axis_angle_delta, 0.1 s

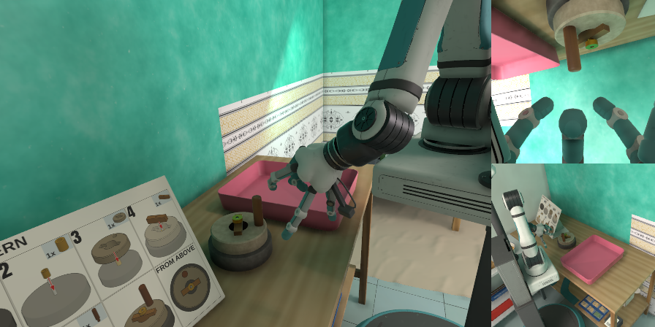R 295 353 213, 79 0 -62, 55 45 70, 101, tips 0 -124 123, 112 -36 129, 18 25 147, 12 -17 93, -29 -10 147. Base. Camera -72 804 489, 69 -63 -34, -70 -71 -10

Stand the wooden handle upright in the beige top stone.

done
